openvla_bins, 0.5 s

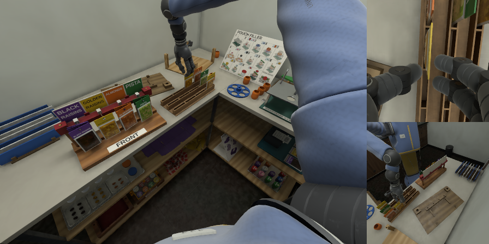R 14 -313 940, 15 57 81, 71 51 -49, 14, tips 0 -19 177, 15 17 178, -15 17 178. Base. Camera 635, 0 -68 -74

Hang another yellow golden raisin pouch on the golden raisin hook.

127 128 128 128 128 128 23 128 128 128 128 128 128 128 128 128 128 128 128
